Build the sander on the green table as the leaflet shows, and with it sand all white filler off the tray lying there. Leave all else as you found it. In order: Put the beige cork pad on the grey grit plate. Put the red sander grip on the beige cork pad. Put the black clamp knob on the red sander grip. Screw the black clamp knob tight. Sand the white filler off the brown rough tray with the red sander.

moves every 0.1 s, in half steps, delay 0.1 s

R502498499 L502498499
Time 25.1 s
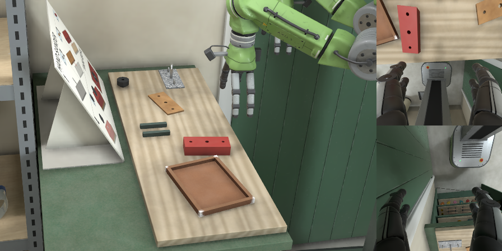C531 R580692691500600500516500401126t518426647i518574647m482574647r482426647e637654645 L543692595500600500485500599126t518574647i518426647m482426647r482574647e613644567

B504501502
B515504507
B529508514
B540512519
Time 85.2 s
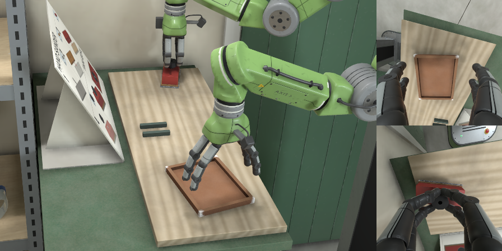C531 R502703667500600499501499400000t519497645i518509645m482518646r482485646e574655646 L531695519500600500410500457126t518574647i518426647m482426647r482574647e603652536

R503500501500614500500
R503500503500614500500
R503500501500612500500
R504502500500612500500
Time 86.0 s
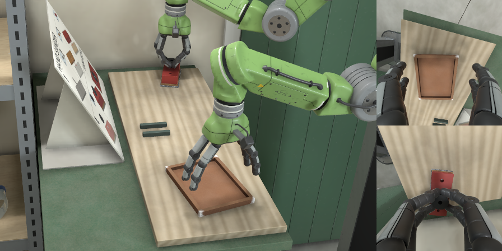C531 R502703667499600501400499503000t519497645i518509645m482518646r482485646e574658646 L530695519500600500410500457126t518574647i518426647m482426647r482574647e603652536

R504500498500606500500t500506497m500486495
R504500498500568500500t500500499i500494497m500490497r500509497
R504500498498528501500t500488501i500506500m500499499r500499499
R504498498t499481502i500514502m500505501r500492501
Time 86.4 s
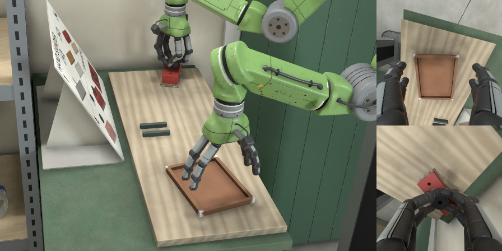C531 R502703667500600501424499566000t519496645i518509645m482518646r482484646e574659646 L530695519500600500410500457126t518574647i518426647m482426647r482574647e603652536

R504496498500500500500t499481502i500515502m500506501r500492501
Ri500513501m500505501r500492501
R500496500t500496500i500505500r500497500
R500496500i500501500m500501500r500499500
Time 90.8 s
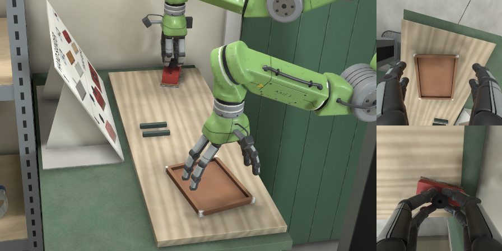C531 R502702667500600500480500598007t519489646i518513646m482517646r482487646e576644646 L530695519500600500410500457126t518574647i518426647m482426647r482574647e603652536

R502500499501544502500
R499500498500586500500
R499502498500608500500
R499502498500612500500i500489495m500488495r500512495
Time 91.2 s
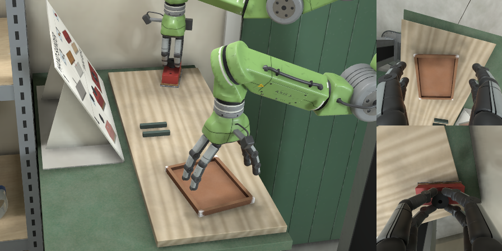C531 R501702667500600500520500598007t519490646i518513646m482517646r482487646e576645646 L531695519500600500410500457126t518574647i518426647m482426647r482574647e603652536

R499502498500612500500t499508496i500487494m500486494r500513494
R499502498500614500500t499509496i500485494m500484494r500515494
R499502498500614500500i500486494
R500502500500612500500r500514494
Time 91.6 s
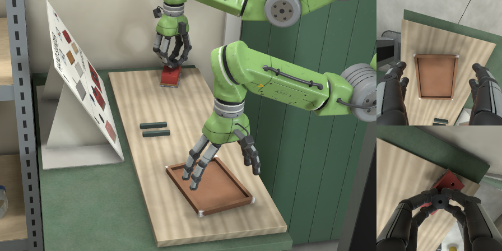C531 R501703667500600501584500554006t519490646i518513646m482517646r482488645e575647646 L530695519500600500410500457126t518574647i518426647m482426647r482574647e603652536

R500502500500612500500
R500502500500612500500
R499502503500612500500
R501502502500614500500
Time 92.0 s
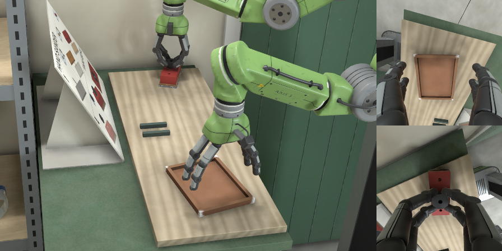C531 R501703668500600500597500477006t519490646i518513646m482517646r482488645e574650646 L531695519500600500410500457126t518574647i518426647m482426647r482574647e603652536

R501502502500614500500
R502502504500612500500
R502502504500612500500
R503502503500614500500
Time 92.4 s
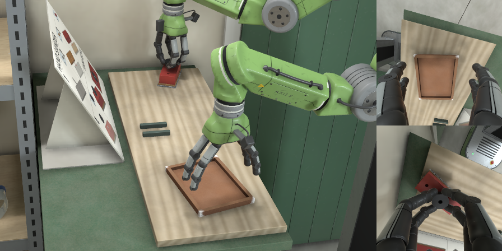C531 R500703668500600500551500414006t519490646i518513646m482517646r482488645e573652647 L531695519500600500410500457126t518574647i518426647m482426647r482574647e603652536

R505502502500614500500
R504502505500614500500
R504502505500614500500
R505502502499612498500
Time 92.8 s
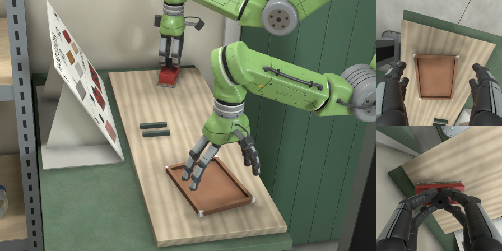C531 R501703668500600500472500404006t519490646i518512646m482517646r482488645e574654647 L530695518500600500410500457126t518574647i518426647m482426647r482574647e603652536

R507502501499612498500
R507502501500614500500
R507502501500614500500
R506502499500614500500
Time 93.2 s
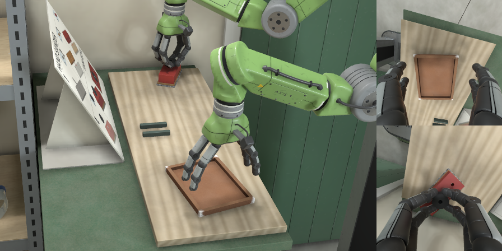C531 R501703668499600500411499453006t519490646i518513646m482517646r482488645e574655647 L530695519500600500410500457126t518574647i518426647m482426647r482574647e603652536

R506502499499612498500
R505502498499612498500
R505502498500614500500
R505502496500606500500t500506497i500489496m500487495r500510496
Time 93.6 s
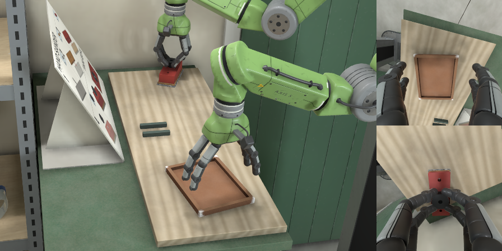C531 R501703668499600500405500531006t519490646i518513646m482517646r482488645e574657647 L530695519500600500410500457126t518574647i518426647m482426647r482574647e603652536

R505500498500568500500t500502499i500496499m500496499r500503499
Rt500499500i500501500m500501500r500499500
R504498498t500499500i500501500m500501500r500499500
Rt500498500i500502500m500501500r500498500
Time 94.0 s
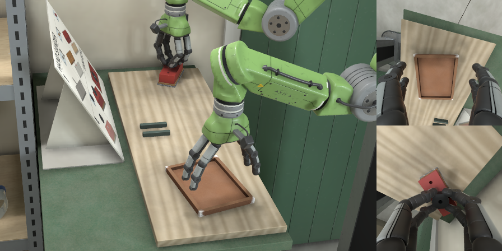C531 R502703668499600500425499566009t519489646i518514646m482519646r482487646e574658647 L530695519500600500410500457126t518574647i518426647m482426647r482574647e603652536

R504496498500500500500t500497500i500502500m500502500r500498500
Rt500492500i500506500m500505500r500494500
R502496499t500490501i500510500m500510500r500490501
R502496499500492500500t499491501i500511500m500509500r500492501
R502496499500456500500i500505500m500504500
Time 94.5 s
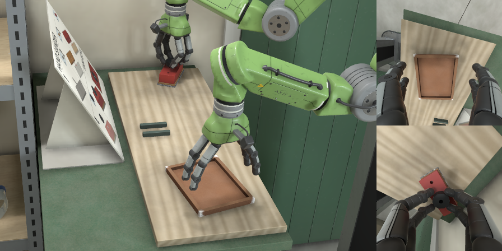C531 R502703668499600500425499566022t519481646i518520646m482524646r482482646e574658646 L530695519500600500410500457126t518574647i518426647m482426647r482574647e603652536

R503498501500414500500i500501500m500498500r500498500
R501498502500392500500t500499500i500498500m500495500
R502498499500388500500
R500498500500388500500
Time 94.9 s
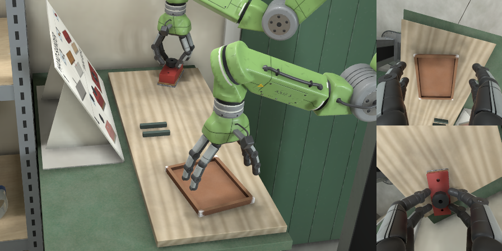C531 R502702668500600500402500522032t518476647i518525646m482526646r482477646e574657647 L530695519500600500410500457126t518574647i518426647m482426647r482574647e603652536

R502498499500386500500
R502498499500388500500
R502498499500388500500
R502500499500388500500
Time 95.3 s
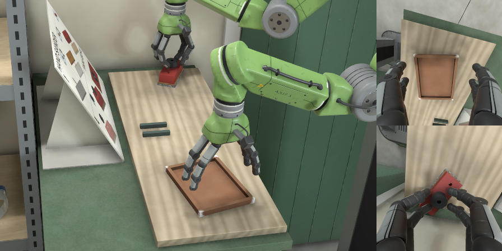C531 R502702668500600500417500444031t518476647i518524646m482524646r482476646e574655647 L530695519500600500410500457126t518574647i518426647m482426647r482574647e603652536

R502498499500386500500
R502498499500386500500
R502498499500388500500
R502498499500388500500
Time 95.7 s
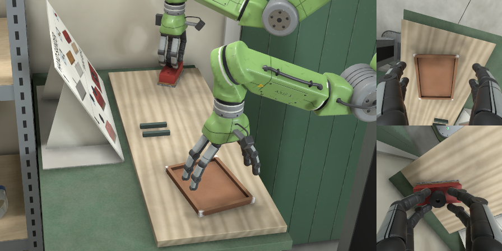C531 R501702668500600500483500401031t518476647i518524646m482524646r482476646e574654647 L530695519500600500410500457126t518574647i518426647m482426647r482574647e603652536

R500498500500388500500
R502500499500388500500
R502498499500388500500
R503498501501386502500
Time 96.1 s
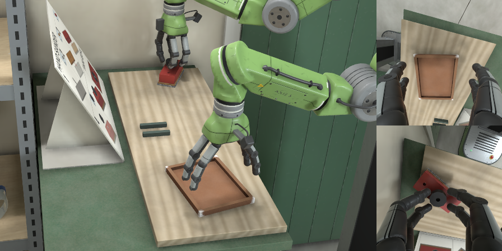C531 R501702668501600500559499419031t518476647i518524646m482524646r482476646e574652647 L530695519500600500410500457126t518574647i518426647m482426647r482574647e603652536

R502498499500386500500
R502498499500388500500
R502498499498388501500
R503500501498388501500
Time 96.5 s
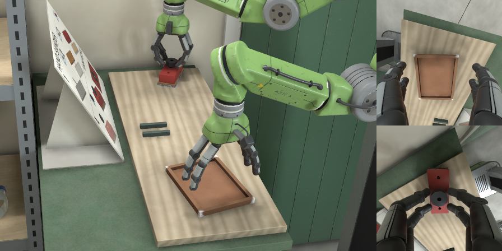C531 R501702668501600500599499487031t518476647i518524646m482524646r482476646e574650646 L530695519500600500410500457126t518574647i518426647m482426647r482574647e603652536

R503498501501386502500
R502496499501386502500
R502498499500388500500
R502498499500388500500
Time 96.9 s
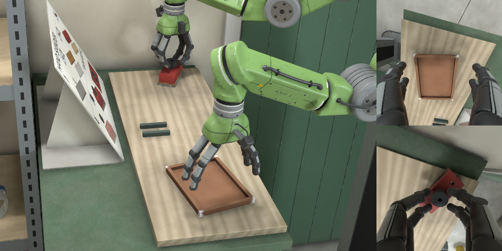C531 R501702668500600501578500563031t518476647i518524646m482524646r482476646e575648646 L530695519500600500410500457126t518574647i518426647m482426647r482574647e603652536

R502500499500386500500t500503500i500498500m500498500r500502500
R502498499500388500500t500505500i500496500m500496500r500505500
R502498499500396500500t500505500m500496500
R502498499500432500500t500505500i500496500m500496500r500505500
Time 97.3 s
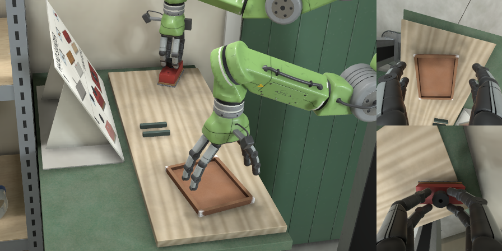C531 R501702668500600501509499600027t518479647i518522646m482522646r482478646e575645646 L530695519500600500410500457126t518574647i518426647m482426647r482574647e603652536

R502500499500472500500t500505500i500496500m500496500r500505500
Rt500505500i500496500m500496500r500505500
Rt500505500i500496500m500501500r500505500
R502500499t500505500i500496500r500505500
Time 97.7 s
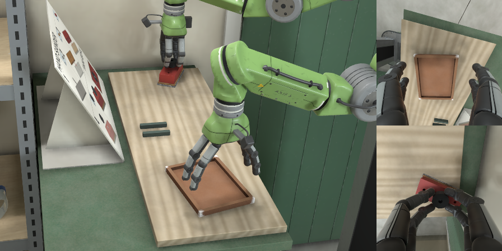C531 R501702668500600501478499597016t518485647i518518646m482519647r482484646e575644646 L530695519500600500410500457126t518574647i518426647m482426647r482574647e603652536

Rt500505500i500496500r500502500
Rt500505500i500501500r500499500
Rt500502499i500497499m500497499r500504499
Rt500505497i500490496m500490497r500511496
Rt500507496i500486495m500487496r500514495
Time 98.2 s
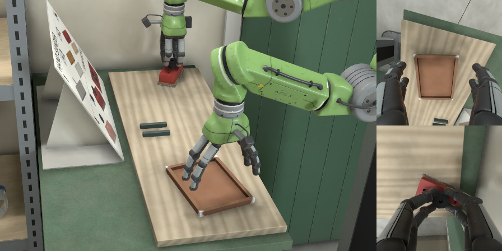C531 R501702668500600501478499598010t518490647i518517647m482520646r482486647e575644646 L530695519500600500410500457126t518574647i518426647m482426647r482574647e603652536

Rr500512495
Ri500488496
R500498500r500512495
hold
Rt500507497i500488495r500513495
Rm500489496
Rr500513494
Ri500487495m500488496r500514494
R502498499500524500500t500508497
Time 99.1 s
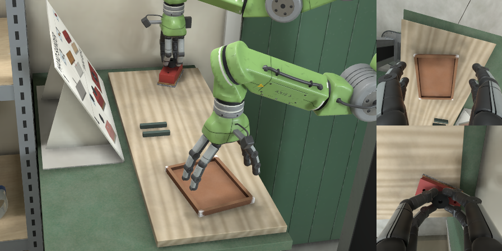C531 R501703668500600501478499598007t519491646i518514646m482517646r482488646e575644646 L530695519500600500410500457126t518574647i518426647m482426647r482574647e603652536

R499500498500568500500e498498501 Le497502499
R499502498501600502500t500508496i500486494m500487495r500515494
R499502498501610502500t500509496i500485494m500486495r500515493
R499502498500612500500m500485495r500516493
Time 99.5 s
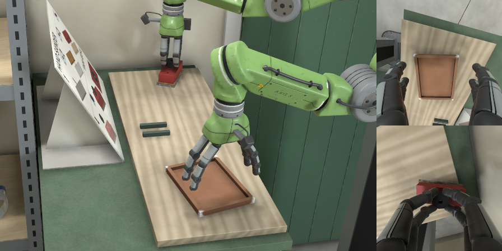C531 R500703668500600501519499598006t519492646i518514646m482517646r482488646e575644646 L530695519500600500410500457126t518574647i518426647m482426647r482574647e603653536

R500502500500614500500
R500502500500614500500
R500502500500612500500
R500502500500614500500
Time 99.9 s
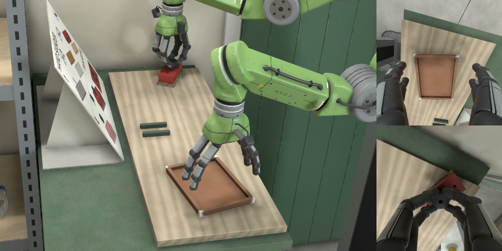C531 R500703668500600501584499555006t519492646i518514646m482518646r482489646e574647647 L530695519500600500410500457126t518574647i518426647m482426647r482574647e603653536

R500502500500614500500
R500502500500614500500
R501502502500614500500
R501502502500614500500
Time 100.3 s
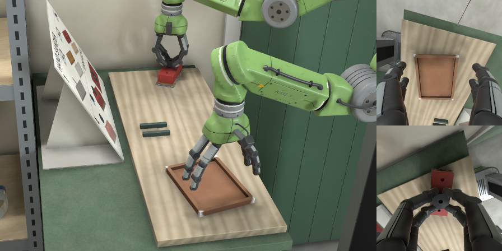C531 R500703668501600500597499477006t519492646i518514646m482517646r482489646e573649647 L531695519500600500410500457126t518574647i518426647m482426647r482574647e603653536

R503502501500612500500
R503502503500614500500
R503502503500614500500
R503502503500614500500
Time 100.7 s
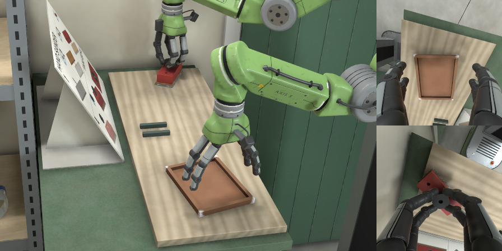C531 R500703669501600499551499414006t519492646i518514646m482517646r482489646e573651647 L531695519500600500410500457126t518574647i518426647m482426647r482574647e603653536

R503502503502612499500
R503502503502612499500
R505502502500612500500
R505502502500614500500
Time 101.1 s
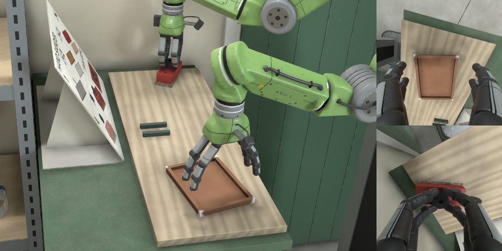C531 R500703669500600500473500404006t519492646i518514646m482517646r482489646e573653647 L531695518500600500410500457126t518574647i518426647m482426647r482574647e603653536

R505502502500614500500t499508496i501484493m501484494r501514494
R504502500500614500500
R504502500500614500500
R506502499500614500500
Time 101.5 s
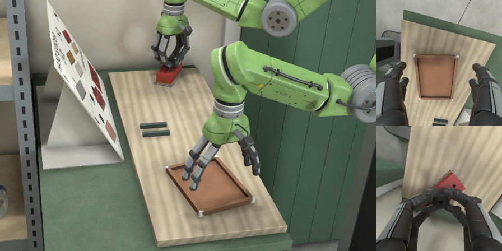C531 R501703669499600499412499453006t519492646i518514646m482517646r482489646e574655647 L530695519500600500410500457126t518574647i518426647m482426647r482574647e603653536

R505502498500612500500
R505502498499612498500
R503502497499614498500
R504500498500590500500t500504498i500492497m500492497r500507497
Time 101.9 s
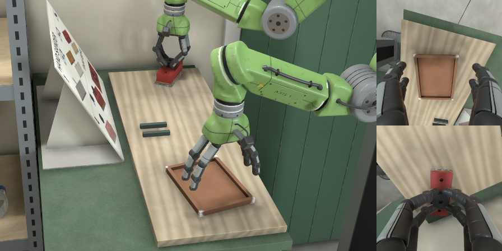C531 R501703668499600500405499531006t519492646i518514646m482517646r482489646e574657647 L530695519500600500410500457126t518574647i518426647m482426647r482574647e603653536

R504500498500546500500t500501500i500500501m500500501r500501500
Rt500499500i500501500m500501500r500499500
R504498498t500498500i500501500m500501500r500499500
R504498498500500500500t500498500i500502500m500502500r500498500
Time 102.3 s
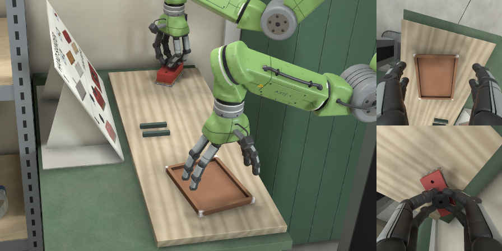C531 R501703668500600500425500567008t519491646i518515647m482519647r482488646e574657647 L530695519500600500410500457126t518574647i518426647m482426647r482574647e603653536

Rt500497500i500502500m500502500r500497500
R503496501t500489500i500509500m500509500r500490500
Rt500488500i500512500m500511500r500490500
R502494499500476500500
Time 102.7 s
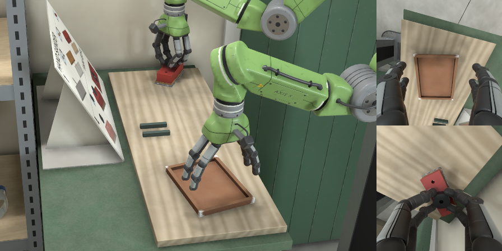C531 R501703668500600500425500567017t519486646i518519646m482522646r482484646e574657647 L530695519500600500410500457126t518574647i518426647m482426647r482574647e603653536

R502496499500432500500i500502500m500502500
R502498499500400500500i500497500m500497500
R502500499500390500500m500495500
R502498499500388500500m500495500
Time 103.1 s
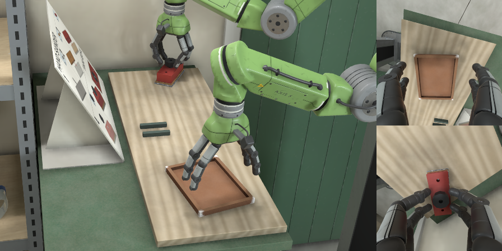C531 R501702668500600500405500532033t519477646i518526646m482529646r482476646e574656647 L530695519500600500410500457126t518574647i518426647m482426647r482574647e603653536

R502498499500386500500m500496500
R502498499500386500500
R502498499500388500500
R501498502500388500500
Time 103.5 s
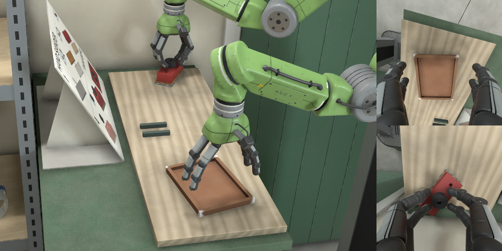C531 R501702668500600500412500453031t519477646i518524646m482524646r482476646e574655647 L530695519500600500410500457126t518574647i518426647m482426647r482574647e603653536

R503500501500386500500
R502498499500388500500
R502498499500388500500
R502498499500388500500
